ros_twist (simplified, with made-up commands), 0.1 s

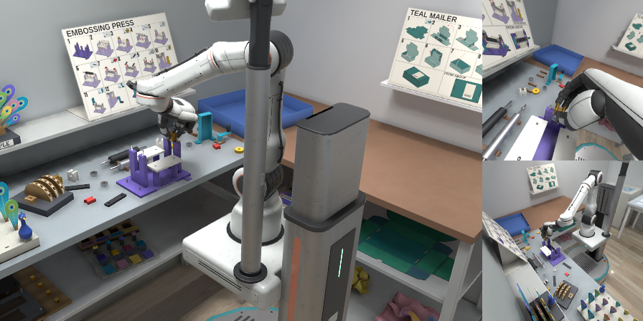R 516 -72 151, 35 -11 -93, -1 -99 12, 14, tips 21 49 176, 34 86 177, 9 84 177, -14 60 79, -31 59 72. Base. Camera -752 971 889, 60 -66 -46, -73 -68 2

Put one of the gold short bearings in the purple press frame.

twist: {linear: {x: 0.004, y: 0.002, z: -0.022}, angular: {x: 0.00, y: 0.00, z: 0.00}}
gripper: {position: 0.000}
thumb: {thumb_x: 0.000, thumb_y: 0.000, thumb_z: 0.000}
index: {index_x: 0.000, index_y: 0.000, index_z: 0.000}
middle: {middle_x: 0.000, middle_y: 0.000, middle_z: 0.000}
ring: {ring_x: 0.000, ring_y: 0.000, ring_z: 0.000}
little: {little_x: 0.000, little_y: 0.000, little_z: 0.000}
cmd_vel: {linear: {x: 0.000, y: 0.000}, angular: {z: 0.00}}
